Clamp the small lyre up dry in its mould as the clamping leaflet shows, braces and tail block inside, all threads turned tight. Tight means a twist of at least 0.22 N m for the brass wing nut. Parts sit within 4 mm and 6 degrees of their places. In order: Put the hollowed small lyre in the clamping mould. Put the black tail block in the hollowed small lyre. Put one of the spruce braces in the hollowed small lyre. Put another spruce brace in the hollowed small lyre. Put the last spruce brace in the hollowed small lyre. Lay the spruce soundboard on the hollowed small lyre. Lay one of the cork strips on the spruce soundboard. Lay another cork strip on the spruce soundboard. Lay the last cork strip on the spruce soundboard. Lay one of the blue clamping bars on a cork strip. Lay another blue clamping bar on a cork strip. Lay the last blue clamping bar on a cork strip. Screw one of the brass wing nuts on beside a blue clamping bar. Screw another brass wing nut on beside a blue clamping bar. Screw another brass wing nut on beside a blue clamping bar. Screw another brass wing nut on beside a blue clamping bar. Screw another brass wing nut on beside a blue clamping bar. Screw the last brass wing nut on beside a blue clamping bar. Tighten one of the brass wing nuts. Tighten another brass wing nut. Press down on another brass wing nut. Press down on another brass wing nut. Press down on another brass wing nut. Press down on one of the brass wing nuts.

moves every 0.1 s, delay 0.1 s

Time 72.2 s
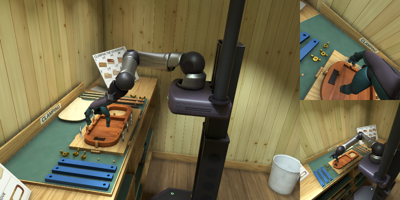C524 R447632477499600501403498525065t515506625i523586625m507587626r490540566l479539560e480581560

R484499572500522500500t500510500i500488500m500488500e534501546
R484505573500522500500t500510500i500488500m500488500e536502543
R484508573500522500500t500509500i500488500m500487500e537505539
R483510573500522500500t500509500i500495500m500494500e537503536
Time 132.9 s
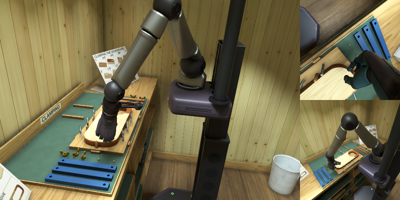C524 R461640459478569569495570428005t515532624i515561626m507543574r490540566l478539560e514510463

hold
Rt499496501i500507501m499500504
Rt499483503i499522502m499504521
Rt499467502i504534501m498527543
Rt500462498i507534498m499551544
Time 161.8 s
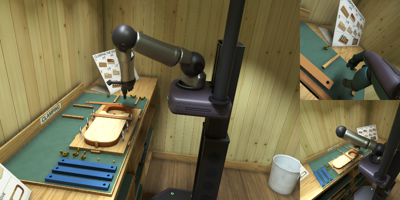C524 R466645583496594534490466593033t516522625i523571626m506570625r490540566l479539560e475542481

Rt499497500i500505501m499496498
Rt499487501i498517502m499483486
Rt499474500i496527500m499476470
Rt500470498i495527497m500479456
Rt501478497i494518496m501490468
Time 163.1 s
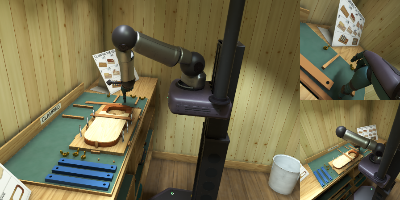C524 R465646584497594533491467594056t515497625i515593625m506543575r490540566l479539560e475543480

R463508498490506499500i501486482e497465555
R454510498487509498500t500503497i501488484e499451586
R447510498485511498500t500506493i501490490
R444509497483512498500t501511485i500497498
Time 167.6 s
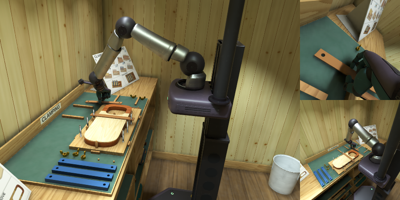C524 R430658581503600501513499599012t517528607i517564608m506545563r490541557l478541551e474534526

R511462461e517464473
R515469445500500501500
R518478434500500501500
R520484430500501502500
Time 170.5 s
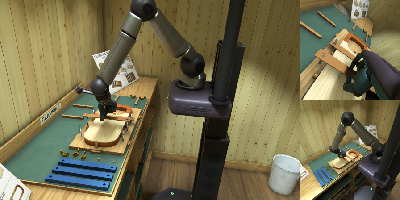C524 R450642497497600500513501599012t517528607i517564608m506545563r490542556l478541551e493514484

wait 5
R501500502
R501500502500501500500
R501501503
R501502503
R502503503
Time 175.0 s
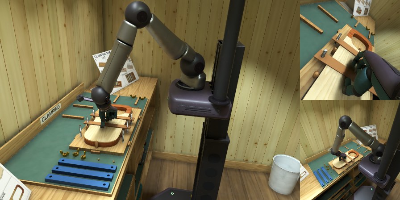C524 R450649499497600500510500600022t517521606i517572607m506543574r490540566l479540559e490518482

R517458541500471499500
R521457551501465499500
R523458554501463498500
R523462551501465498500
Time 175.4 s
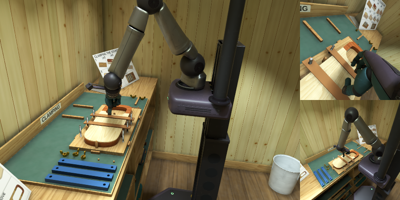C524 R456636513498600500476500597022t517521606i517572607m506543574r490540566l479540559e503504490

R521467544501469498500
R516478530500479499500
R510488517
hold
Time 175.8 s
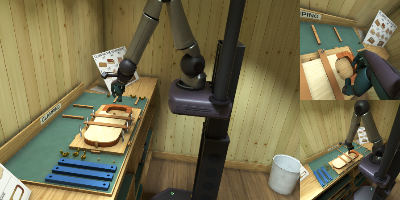C524 R462627524500600499451501587022t517521606i517572607m506543574r490540566l479540559e514495497

hold
hold
hold
R500499501501488500500
R500499501501476501500
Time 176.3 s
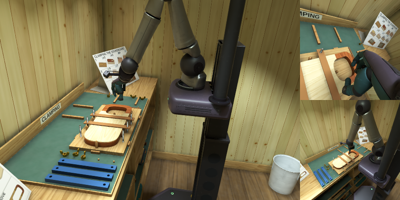C524 R462627524500600500450500586022t517521606i517572607m506543574r490540566l479540560e515495497

R501499501500467500500
R503500500499464500500e505494526
R504500500499464499500e504493543
R503500500500463500500e504494553
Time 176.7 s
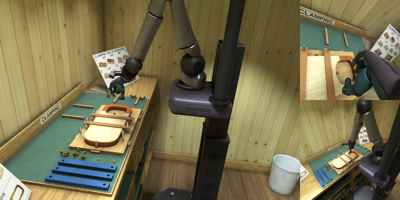C524 R461627524500600500424500565022t517521606i517572607m506543574r490540566l479540560e516493503

R501499500500462500500
R501499500500461501500
R501498499499460501500
R501499500499460501500
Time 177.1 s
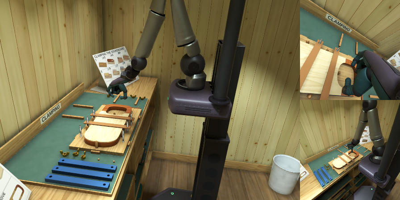C524 R462627524501600500405500530022t517521606i517572607m506543574r490540566l479540560e519492520

R501499500499461500500
R501499500500461500500
R501499500500462500500
R501500501500462501500
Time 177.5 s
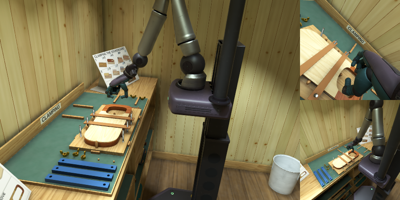C524 R462627524501600500401501488022t517521606i517572607m506543574r490540566l479540560e524495540

R500498503500468502500
R499497504500479502500
hold
hold
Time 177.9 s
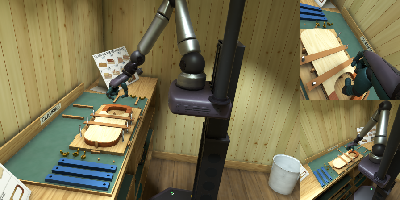C524 R462627525501600500409501458022t517521606i517572607m506543574r490540566l479540560e533504562

hold
R500500499
hold
R504503506498503501500t499496500i499504500
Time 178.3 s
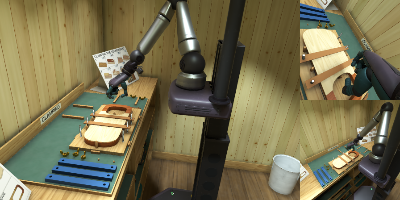C524 R462627525500600500410500456022t517521606i517572607m506543574r490540566l479540560e533505563

R510508517495507503500
R519516531492513505500
R526523543489518507500t500499500i500501500
R531528552487522508500
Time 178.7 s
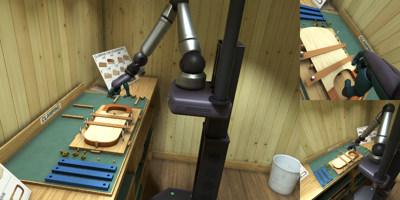C524 R466631532496600494406494466027t516517606i516576607m506543574r490540566l479540560e539509569

R534530556487524510500
R536531557487525511500e574557548
R536531557488525512500e584565539
R534531554490524512500e584564528
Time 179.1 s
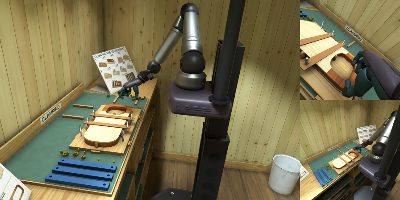C524 R476641549481597483402480494027t516517606i516576607m506543574r490540566l479540560e560526584

R531529550491522512500e567553515
R527527542493519511500e543538508
R522525533495515509500e520525506
R515520522497511506500e506516505
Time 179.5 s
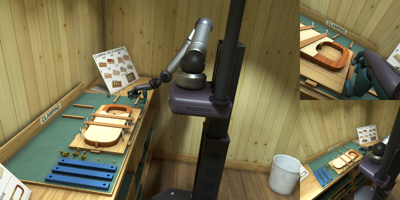C524 R485649563465592481407468517027t516517606i516576607m506543574r490540566l479540560e578540588

R509513512498506503500e500509504
Re498504502
hold
hold
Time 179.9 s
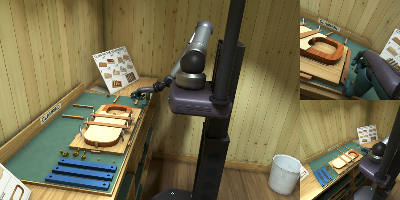C524 R487652566461590481409465523027t516517606i516576607m506543574r490540566l479540560e578542589

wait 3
R499499499
R499499498
hold
R499500498
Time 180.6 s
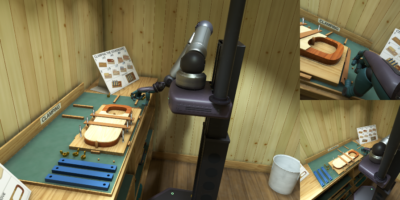C524 R487652566461590481409466523027t516517606i516576607m506543574r490540566l479540560e577542589

hold
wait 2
R501506500e491501503
R501513500e484505506
R501518500e483511508
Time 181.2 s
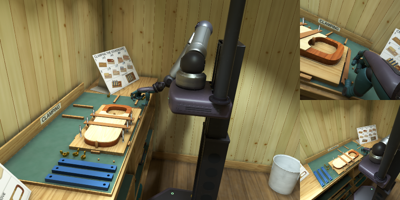C524 R487653566461590481409466523027t516517606i516576607m506543574r490540566l479540560e575543590

R500519499501501500500e488515508
R500516499
R499513499
R493508500
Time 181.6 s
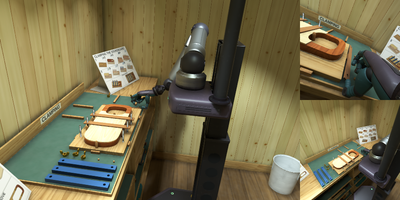C524 R487659566461590482409465523027t516517606i516576607m506543574r490540566l479540560e572547592

R485504501
R476501502
R471500503
R468500504
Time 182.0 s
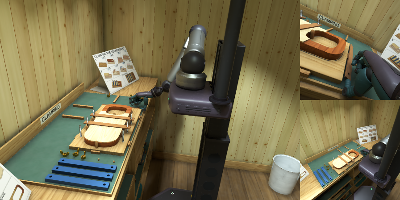C524 R482660567461590482409466523027t516517606i516576607m506543574r490540566l479540560e567549594

R467500503
R466500504
R466500503
R466500504
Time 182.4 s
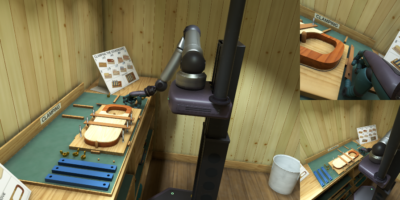C524 R472660569461590482409466523027t516517606i516576607m506543574r490540566l479540560e559550595

R466500503500500501500e479507503
R467500504
R467500503
R467500504
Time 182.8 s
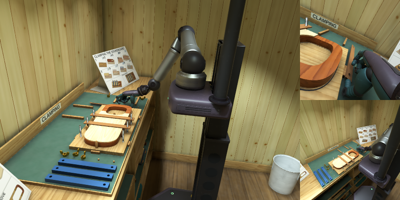C524 R462660570461590482409466523028t516517606i516576607m506543574r490540566l479540560e552552596

R467500503
R470500503
R474500502
R483500502
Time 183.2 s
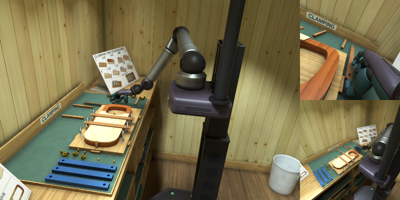C524 R452660572461590482409466523028t516517606i516576607m506543574r490540566l479540560e544553596

hold
hold
R499499499
hold
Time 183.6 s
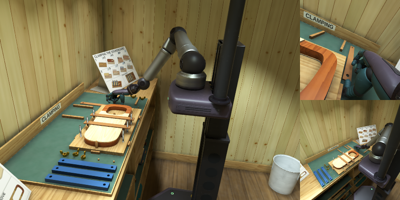C524 R448660572461590482409466523028t516517606i516576607m506543574r490540566l479540560e543553596

hold
R500500499
R501499499
R503494498
R504490497500499500500t500504500i500496500
R501490498500495499500t500502500i500498500e516501502
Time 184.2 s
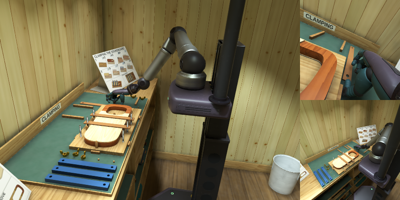C524 R448659572461590482409465523026t516518606i516575607m506543574r490540566l479540560e543552595

R497492498501490498500t501505499i501495499m500500497r500500498l500500498e527516506
R493496496501485497500t500501500i500499500m500500501r500500501l500499500e546542511
R492498499502484497500t500501500i500497500m500500499r499500500e564579509
R491499504504486496500t500499501i500500501m500500502r500500501
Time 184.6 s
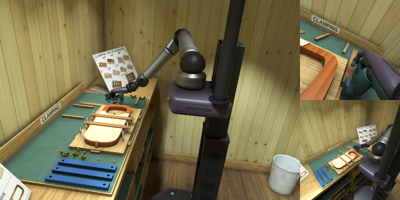C524 R447658570467591477406468510021t516521606i517572607m506543574r490540566l479539559e554562598

R489496509505482496500t500501500i500498500m500500499e555617491
R485494508507473495500t501500500i500501500m500500501e522599488
R482494506507465494500e489576489
R479494503509459494500e458540494
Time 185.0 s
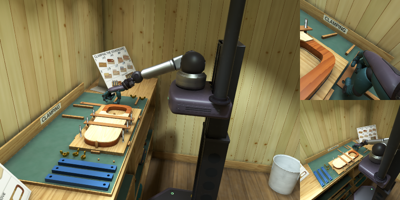C524 R443657574478595477405474485021t517521606i517572607m506543574r490540566l479539559e565592595

R477494500509457494500e440516498
R476494499510456495500e431502498
R477494499511456497500t499500500e428495496
R477494499512456498500e427489492
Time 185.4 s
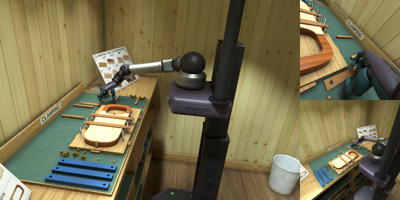C524 R436656575494598480421483441021t517521606i517572608m506543574r490540566l479539559e545596595

R477495499512457500500e428486488
R478495499512457501500e429486483
R479497500512459502500
R480501499511462502500
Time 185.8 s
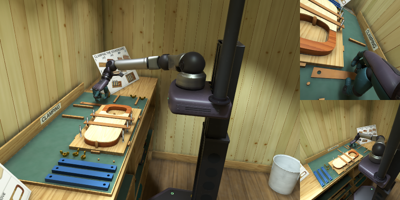C524 R429655576501600492456493410021t516521606i517572608m506543574r490540566l479539559e523592591

R484502500509470502500
R490502499505481502500
hold
hold
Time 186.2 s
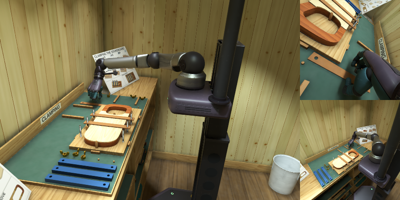C524 R424656576500600500481499402021t516521606i517572608m506543574r490540566l479539559e511589587

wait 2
R501499499
hold
R501501499
R501509500501500499500
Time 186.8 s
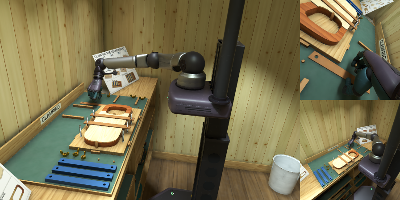C524 R424656576499600500482500402021t516521606i517572608m506543574r490540566l479539559e511589587

R501519500
R501522499
R501520499
R501513499
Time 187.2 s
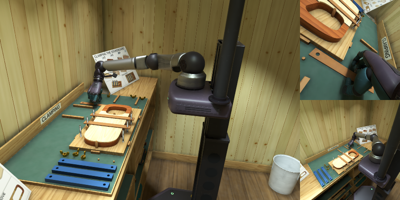C524 R424662576501600500482500402021t516521606i517572608m506543574r490540566l479539559e510592585

hold
hold
Rt501505500i501495500
hold
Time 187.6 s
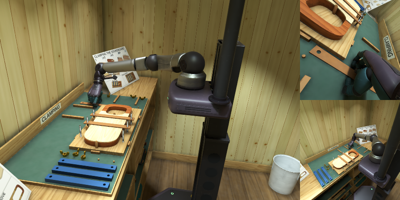C524 R424664576500600500482501402020t516522606i517571607m506543574r490540566l479539559e509592585

hold
Ri500495500
Rt500501500i500495500
Rt500502500i500495500
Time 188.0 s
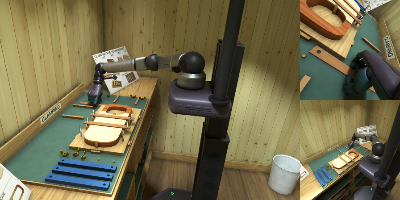C524 R424664576500600500482501402013t517527606i517565608m506543574r490540566l479539559e509592585

Rt500499500i500499500
Rt500502499i500498499m500500499r500500499l500501499
Rt500503498m500500497r500500497l500501498
Rt501505498i501496498l501500497
Rt500504499i501495498m500500497r500500497l500500497
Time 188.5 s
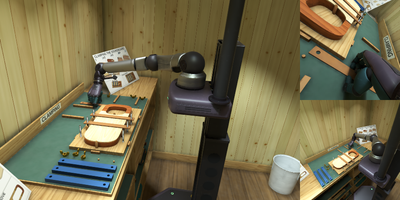C524 R424664576500600500482501402011t517527606i518565608m506543572r490540564l479539558e509592585

Rt500504499i501494498m500500497r500500497
Rt500505498i501493497m500500497r500500497l500501498
Rm500500497r500500497l501501498
hold
